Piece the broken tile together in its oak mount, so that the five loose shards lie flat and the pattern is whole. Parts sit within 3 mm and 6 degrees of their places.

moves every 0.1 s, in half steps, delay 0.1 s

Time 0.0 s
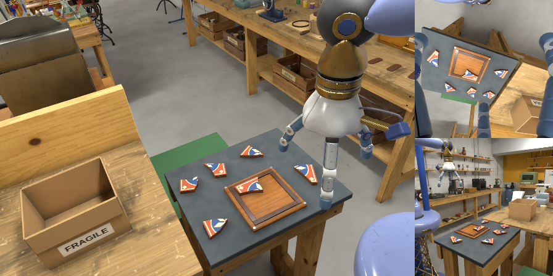C539 R535598347499600500403499476142t500418647i571541647m429541647e610529315

hold
B501504504
B503514516
B504527530
B505537540
B506540543
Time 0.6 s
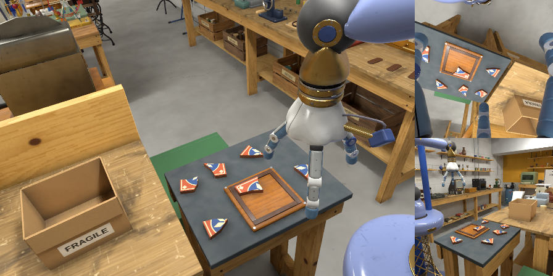C539 R523598340499600500405499469142t500418647i571541647m429541647e600529314

B506538541
B505530533
B503518520
hold
hold
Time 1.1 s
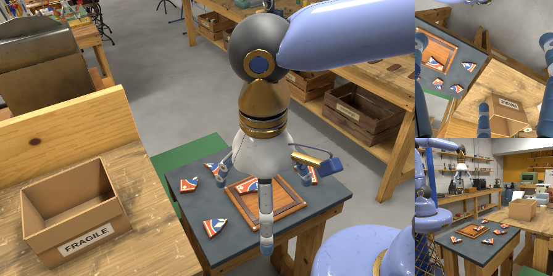C539 R507598331500600500409500460142t500418647i571541647m429541647e586529312

hold
hold
hold
hold
hold
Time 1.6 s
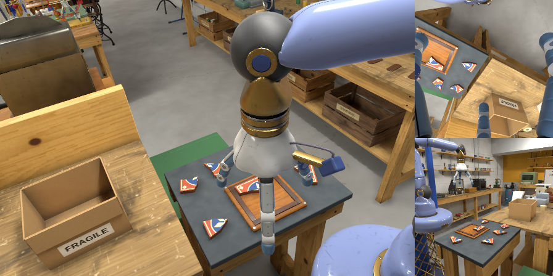C539 R507598331499600500409499460142t500418647i571541647m429541647e586529312

hold
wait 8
R499502502500502500500
R493516510500508500500t500506500i495497500m505497500
R486534522500516500500t500512500i490494500m510494500
R476554535500526500500t500511500i490494500m510494500
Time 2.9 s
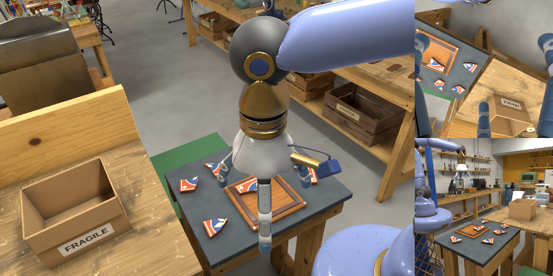C539 R506602333500600500406500465135t500425647i565538647m435538647e584529313

R471570546500534500500t500509499i491495499m509495499
R465584555500540500500t500506500i491495500m509495500
R461594559502546501500t500505500i490495500m510495500
R459598563502548501500t500506500i490494500m510494500
R459598563501548503500t500507500i490494500m510494500
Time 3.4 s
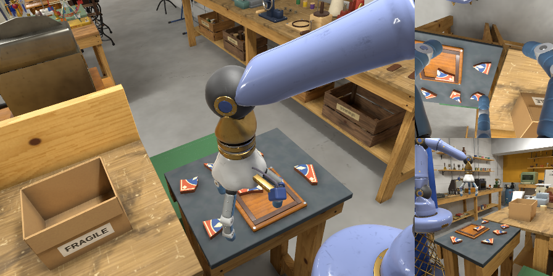C539 R496624347501600499400501501104t500437647i550529647m450529647e567529323

R459598563501548503500t500508500i490494500m510494500
R459600563502548501500t500508500i490494499m510494499
R459600563502548501500t500508500i490494494m510494494
R459596563504546502500t500508500i490494490m510494490
R464588556503542503500t500508500i490494488m510494488
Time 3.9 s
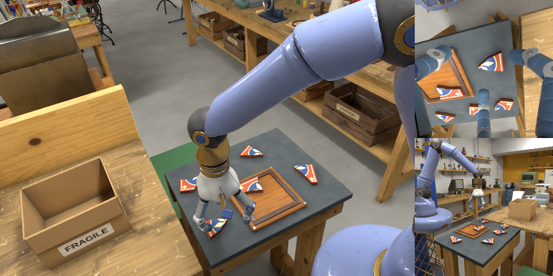C539 R486650364501600499410502543070t500449647i534519641m466519641e545538339

R468578547503536503500t500511495i496498494m504498494
R478554534501526503500t500512491i497499495m503498495
R487528520502516501500t500512489
R493508510t500510494i496498498m503498498
R497502503t500510498i489493494m511494494
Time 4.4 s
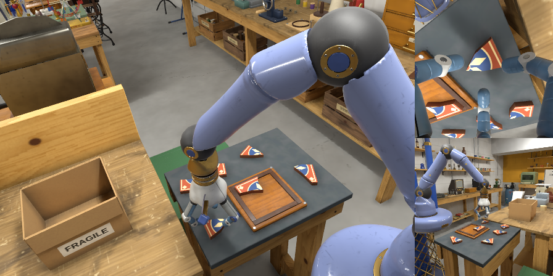C539 R481662371501600500420501560048t500467636i527516633m473516633e535545345

Rt500498500i501500500m500501500
Rt500499497i502501501m498501501
Rt500497498i506503503m494503503
Rt500500498i503502501
R500508500t500500498
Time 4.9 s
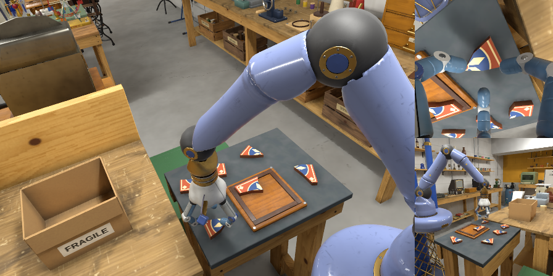C539 R480662371501600500420500560047t500468634i527515633m473515633e535545345

R498524499t500500499
R498532499499502502500
R498530499
R500524500
R500526500
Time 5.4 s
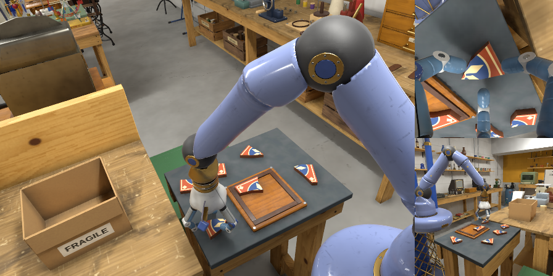C539 R480669371500600500421500561048t500468633i528516633m472516633e531548347

R500524500
R500516500
R500508500
hold
hold
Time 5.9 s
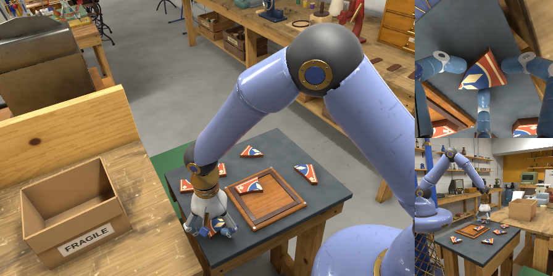C539 R480673371500600500421500561048t500468633i528516633m472516633e530550348

hold
Rt500504500i495497500m505498500
hold
Rm505497500
Rt500504500i496497500m505497500
Rt500503499i498499499m502498499
Rt500506498i494497497m505497497
Rt500508496i491495494m509495494
Rt500508496i490494494m510494494
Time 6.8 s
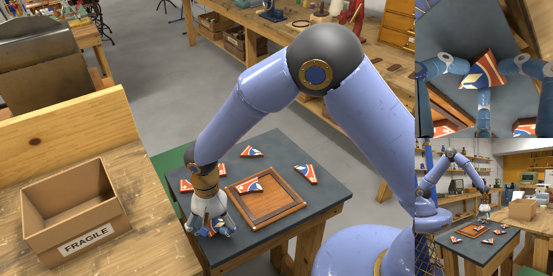C539 R480673371500600500421500561038t500473633i523514633m477514633e530550348

R502496501
R502488501i491495496
R504476502
R507466503
R520458513500498500500
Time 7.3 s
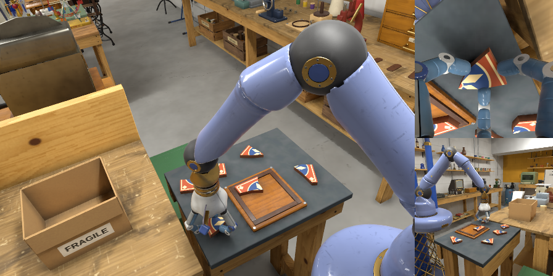C539 R480669372500600500421500561037t500473633i522514632m478514633e532548347

R539456526
R562464542500496500500t500505497i495496497m506496496
R583482556501494498500i494496497m507495496
R586496557t500506497i493495496m508495495
R580502552499496497500t500507497i492495496m509494495
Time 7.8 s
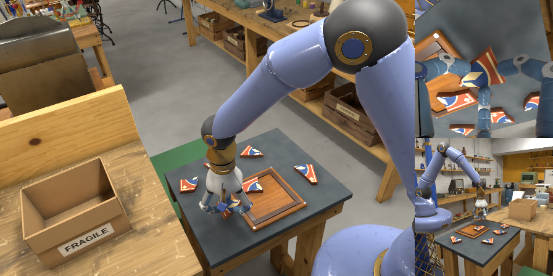C539 R495661382500600500419499558037t500473633i522513632m478514633e544542349

R562504542t500506497i494496496m507495495
R542508529500498500500t500505497i495496497m506496496
R522508514
hold
Rt500505498
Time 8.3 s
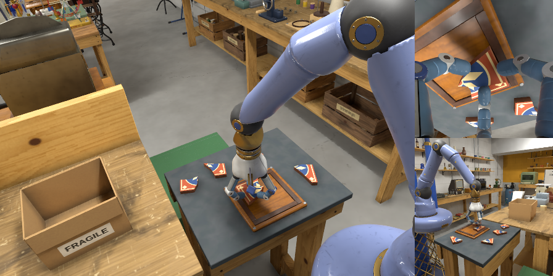C539 R507663390500600500418500557037t500473633i523513632m478514632e548541352

Rm505496497
hold
R499502502500498500500
R498506504497494501500
R498510504497494501500
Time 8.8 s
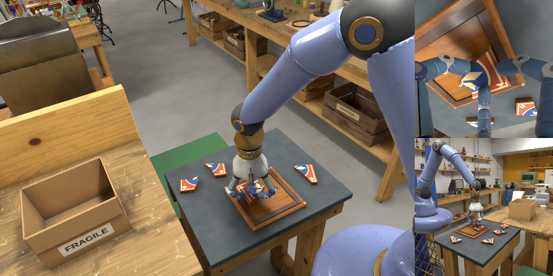C539 R507663390500600500417500556037t500473633i523513632m478514632e548542353

R501512503499496502500
R501512503
R501512503
R500512504502500501500
R500512500507500505500
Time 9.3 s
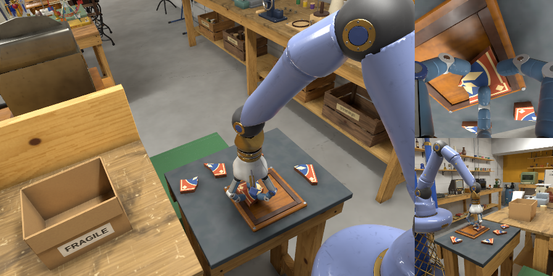C539 R507667391499600499416499554037t500473633i523513632m478514632e547543355

R501508498508500506500
Rt500506497i494496497m506495497
Rm506495496
hold
Ri495497497m505496497
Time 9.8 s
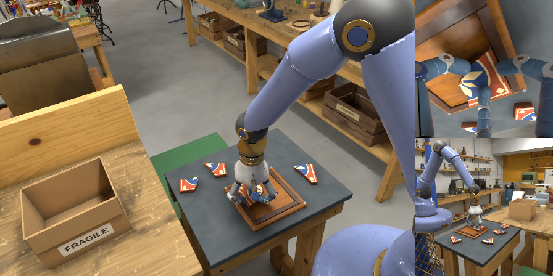C539 R507668391496600503416495553037t500473633i522513632m478513632e547543354

Rt500503499i497498499m503498499
R500498500t500499500i500499500m501500500
Ri501500500m499500500
Rt500498500i502501500m498501500
Rt500497500i503502500m496502500
Ri503502500
hold
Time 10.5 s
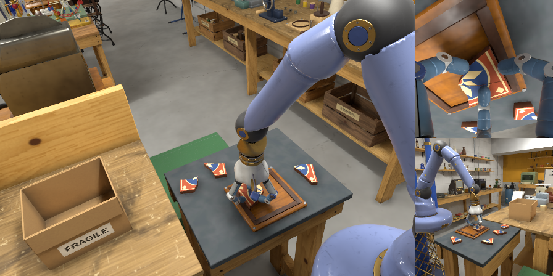C539 R507668391496600503416495553043t500470633i525514632m475515632e547543354

R499494502t500497501i504502502m496502502
R498482504i504502503m496502503
R491478516500498500500t500497501
R478482534498494499500
R464490556499490497500
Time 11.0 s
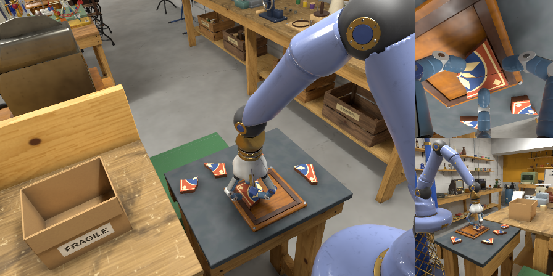C539 R505664394496600503415496552051t500467634i529517635m471517635e548543354

R455496574499488497500
R448498584499486497500
R445500587499486497500
R447504582499486497500
R454508570501488498500
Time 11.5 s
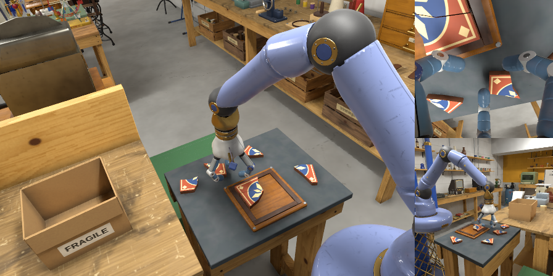C539 R491664415499600500409499541052t500466634i530517635m471517635e540556367

R465512555501490498500
R477516538
R489516521502496501500
hold
hold
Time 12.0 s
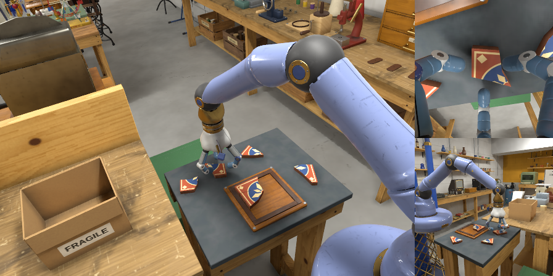C539 R486667424500600500407500536052t500466634i530517635m471517635e535564373

hold
R500500500
hold
R498508499
R496516498
R497520501
